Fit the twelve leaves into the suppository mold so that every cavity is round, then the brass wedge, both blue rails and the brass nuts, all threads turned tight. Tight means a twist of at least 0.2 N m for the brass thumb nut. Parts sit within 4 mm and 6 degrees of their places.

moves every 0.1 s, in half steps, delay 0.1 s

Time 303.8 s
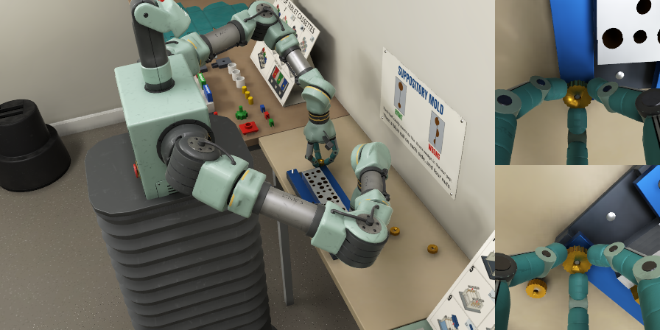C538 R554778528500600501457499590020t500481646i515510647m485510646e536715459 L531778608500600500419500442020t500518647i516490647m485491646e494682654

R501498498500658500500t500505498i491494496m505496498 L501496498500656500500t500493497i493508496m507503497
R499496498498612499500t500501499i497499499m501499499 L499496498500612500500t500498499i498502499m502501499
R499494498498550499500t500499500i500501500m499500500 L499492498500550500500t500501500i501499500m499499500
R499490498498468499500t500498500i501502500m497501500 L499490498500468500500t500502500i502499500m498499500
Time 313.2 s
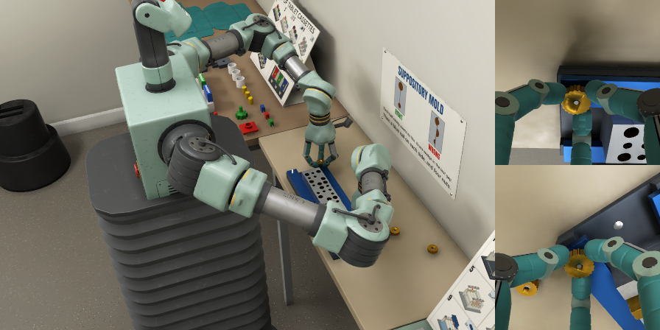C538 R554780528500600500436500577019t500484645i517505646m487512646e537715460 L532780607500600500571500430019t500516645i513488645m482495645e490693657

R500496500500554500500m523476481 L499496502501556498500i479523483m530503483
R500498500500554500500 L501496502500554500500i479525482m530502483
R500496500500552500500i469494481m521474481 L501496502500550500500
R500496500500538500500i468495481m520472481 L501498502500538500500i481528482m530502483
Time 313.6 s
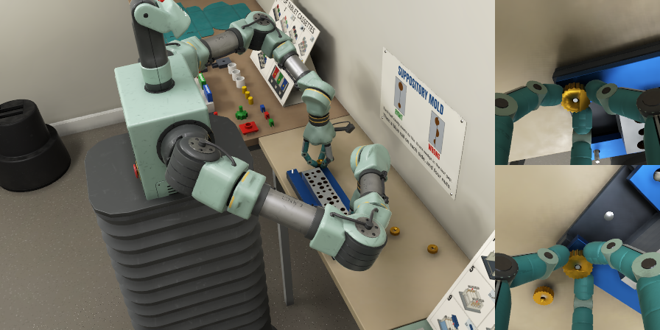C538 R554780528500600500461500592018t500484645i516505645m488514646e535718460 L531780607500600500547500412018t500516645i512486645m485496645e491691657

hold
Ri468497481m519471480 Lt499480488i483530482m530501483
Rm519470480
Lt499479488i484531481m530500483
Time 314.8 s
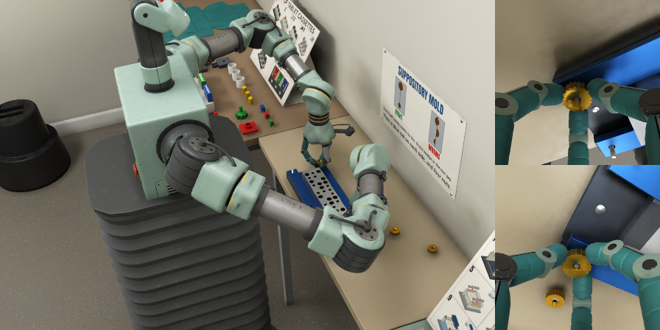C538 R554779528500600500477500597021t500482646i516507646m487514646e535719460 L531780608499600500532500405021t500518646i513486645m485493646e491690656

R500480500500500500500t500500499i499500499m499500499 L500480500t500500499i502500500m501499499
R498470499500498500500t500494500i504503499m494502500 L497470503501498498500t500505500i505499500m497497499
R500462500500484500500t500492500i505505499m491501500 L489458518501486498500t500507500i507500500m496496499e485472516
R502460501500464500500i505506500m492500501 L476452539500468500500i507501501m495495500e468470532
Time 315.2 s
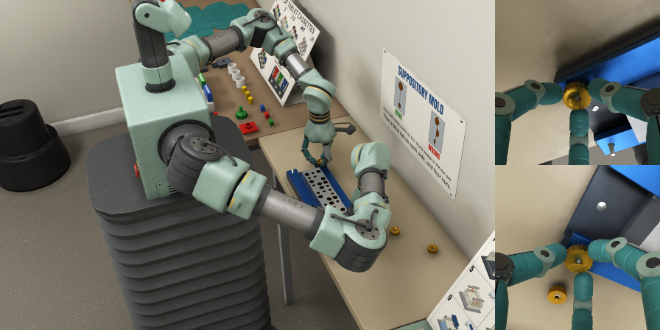C538 R555777528500600500477500597025t500480645i519508646m485515646e535718460 L532778608500600500532500405025t500520646i515485645m482491646e491688657

R507470504500434500500t500497501i503504501m495498501 L454446572500442500500m497497501e435470560
R510480507500404500500i501501501 L434444602500418500500i503501501e403474578
R516488509498376499500 L417444622500402500500t500501501e374476591
R520490512498358499500 L410448626500396500500
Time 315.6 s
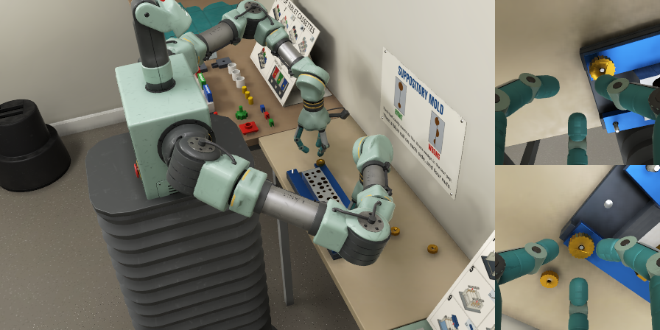C538 R556773528500600501452500587038t500473646i523514646m477514647e537713460 L527770616500600500553500415036t500526646i522486646m477487646e483683664

R522492510498348499500 L407458607500408500500
R522494510500342500500 L412470577500428500500
R524494509500340500500 L435482544500456500500
R525496507500340500500 L461490520
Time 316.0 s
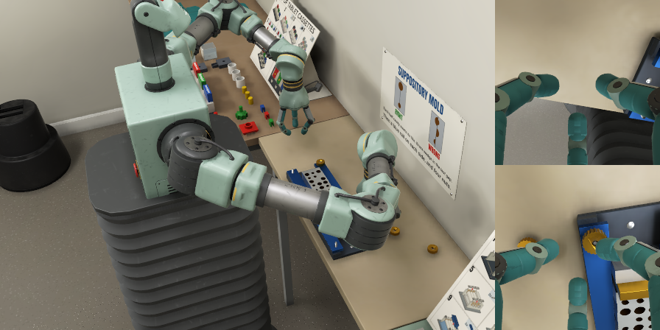C538 R559772530500600500405500530037t500473647i523513647m477514647e540705462 L513764634501600500587499451037t500527647i522486646m477487646e462681677

R525496507500340500500 L484494506499490502500
R524496509500340500500
R524496509500340500500
R524496509500340500500
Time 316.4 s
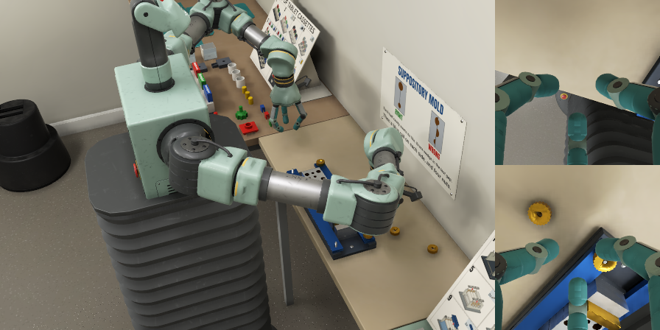C538 R563772532500600500414500449037t500473647i523513647m477514647e543698466 L509763636500600500592500461037t500527647i522486646m477487646e457681679

R523498508500340500500
R522498510500338500500
R523500509500338500500
R523498509502338501500
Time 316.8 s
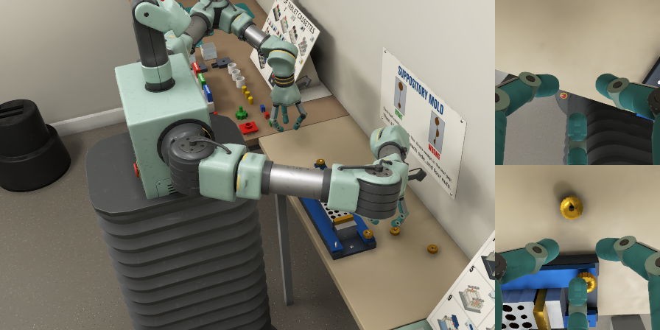C538 R567772533500600499481499402037t500473647i523513647m477514647e545693469 L509763636500600500592500461037t500527647i522486646m477487646e457681679

R523500509502340501500
R523502509500342500500
R523508509501348498500
R521514508501360498500
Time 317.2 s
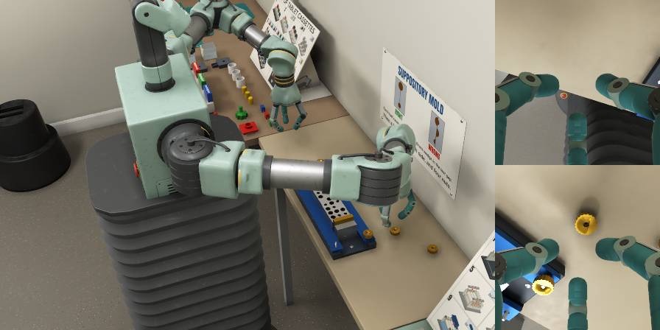C538 R571772535500600500568500427037t500473647i523513647m477514647e546688474 L509763636500600500592500461037t500527647i522486646m477487646e457681679

R517514505500386500500
R511508505500414500500
R506502502500446500500
hold
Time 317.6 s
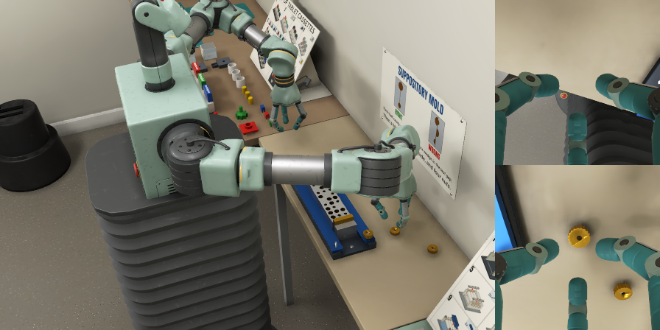C538 R574774536500600500597500478037t500473647i523513647m477514647e546687477 L509763636500600500592500461037t500527647i522486646m477487646e457681679

hold
R499498498
hold
hold
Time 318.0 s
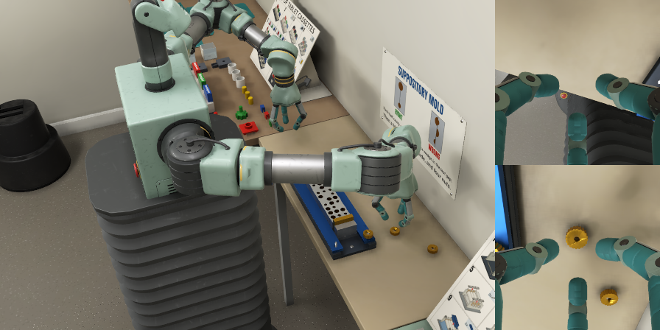C538 R574775537500600500599500486037t500473647i523513647m477514647e546687478 L509763636500600500592500461037t500527647i522486646m477487646e457681679

R499510498t500501500i499500500m501499500 L461492535
R499524498t500505498i494497498m505497498 L425488572502500499500
R497540497t500501500i499500500m501499500 L393492607
R494550498 L385498613
R494552498 L411502587
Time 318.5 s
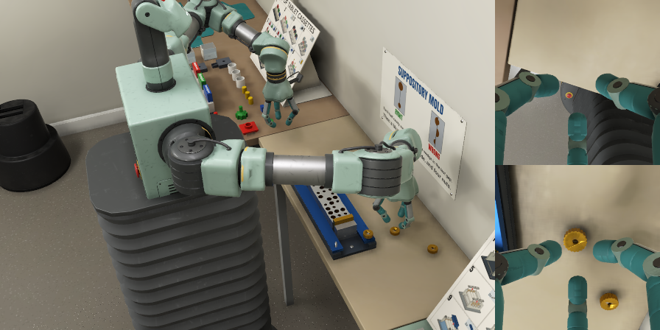C538 R574778536500600500599500486031t500476646i520512646m480512646e546689478 L501762644500600500592500461037t500527647i522486646m477487646e445681682

R499548498t500503500i497498500m503498500 L446502549
R501538496t500505500m504498500
R502526494t500505500i496498500
R501516496t500505500i496498500m504498500
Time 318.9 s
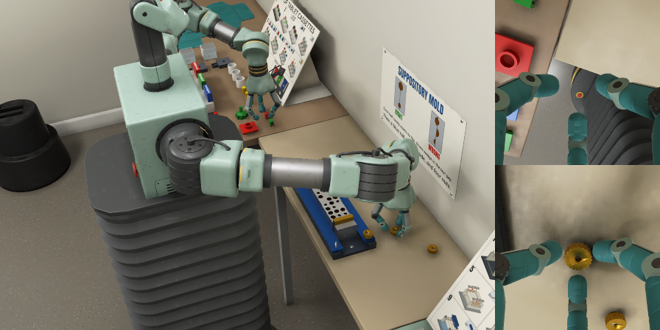C538 R574785537500600500599500486029t500477646i520511646m481511647e546694480 L490762656501600500592499461037t500527647i522486646m477487646e429682684

Rt500505500i496498500m504497500
Rt500501500i496498500m504497500
R496496499t500502499i498499499m503499499
Rt500505497i494496496m507496496
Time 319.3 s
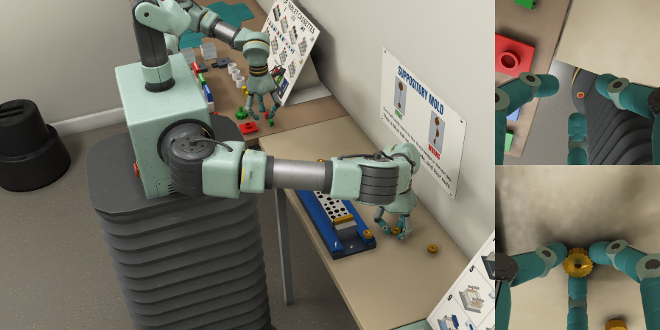C538 R574787536500600500599500486023t500481647i517510647m483510647e546695480 L490762656500600500592500461037t500527647i522486646m477487646e429682684

R499494498t500509496i490494494m511494494
R499482498i489494494
R499468498
R497448497
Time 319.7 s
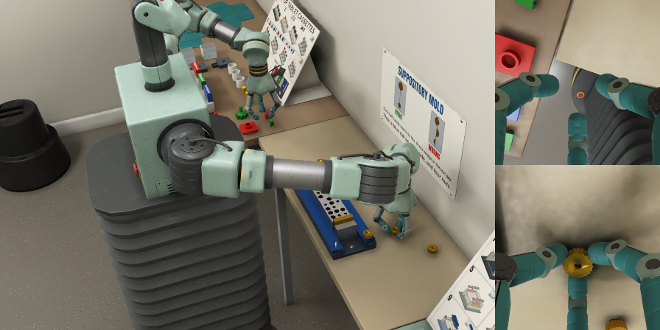C538 R574787536500600500599500486021t500482646i517509646m484509646e546695480 L490762656500600500592500461037t500527647i522486646m477487646e429682684

R496434501500498500500
R487424511500494500500
R473424523500490500500
R449440546500482500500
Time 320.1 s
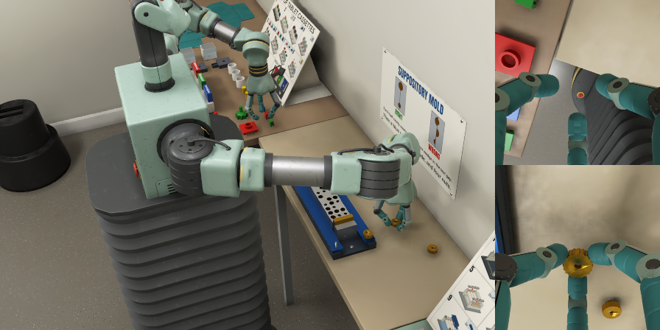C538 R574779537500600500599500487021t500482646i516509646m484509646e546690479 L490762656500600500592500461037t500527647i522486646m477487646e429682684

R427460567500474500500
R408474588500464500500
R396482601500458500500
R388484609500456500500
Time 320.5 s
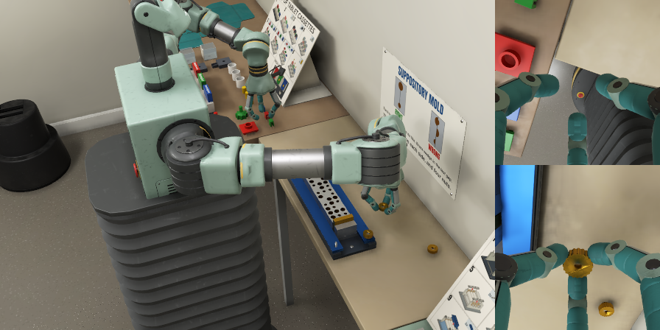C538 R563771548501600500600499501021t500482646i516509646m484509646e547684486 L490762656500600500592500461037t500527647i522486646m477487646e429682684

R383488612499456502500
R380492614499456502500
R380496614500456500500e482510615
R382498614502454501500
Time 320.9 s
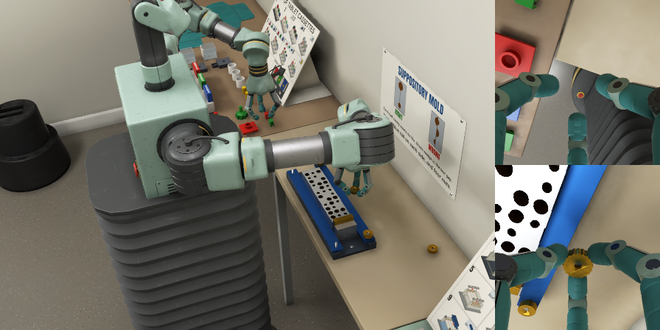C538 R546769565500600499597500524021t500482646i516509646m484509646e546683503 L490762656500600500592500461037t500527647i522486646m477487646e429682684

R382502614502454501500
R382504614502454501500
R383506612500456500500
R387508605500458500500
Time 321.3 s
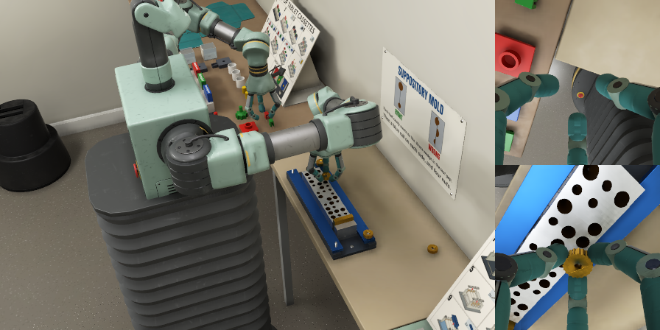C538 R528770583500600500588500547021t500482646i516509646m484509646e541685522 L490762656500600500592500461037t500527647i522486646m477487646e429683684

R397510598500462500500
R415512578502468501500
R435514559502476501500
R461510535502484501500
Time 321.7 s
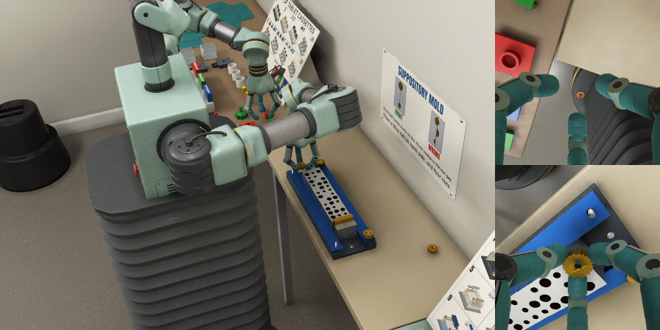C538 R515772597500600499579500562021t500482646i516509646m484509646e535686535 L490762656500600500592500461037t500527647i522486646m477487646e429683684

hold
hold
R496498499
hold
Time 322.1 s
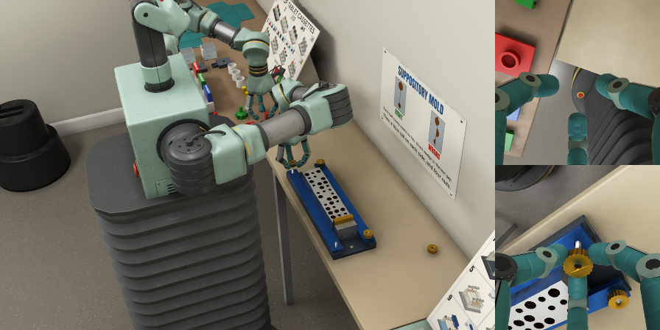C538 R510773601500600500574500567021t500482646i516509646m484509646e532688539 L490762656500600500592500461037t500527647i522486646m477487646e429683684

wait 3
R499496496
Ri490495496m511494494
hold
hold
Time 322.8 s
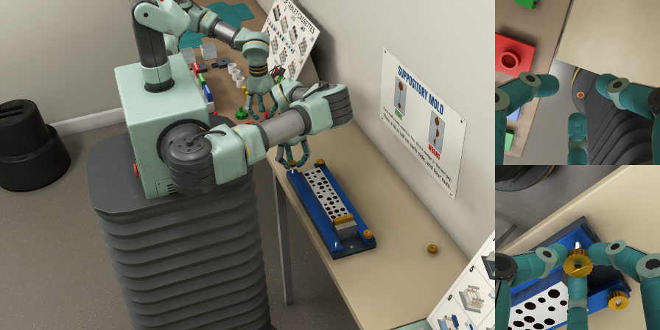C538 R510773601500600500574500567021t500482646i516509646m484509646e532688539 L490762656500600500592500461037t500527647i522486646m477487646e429683684

R501508498
R501518498
R501526498
R501526498501508498500
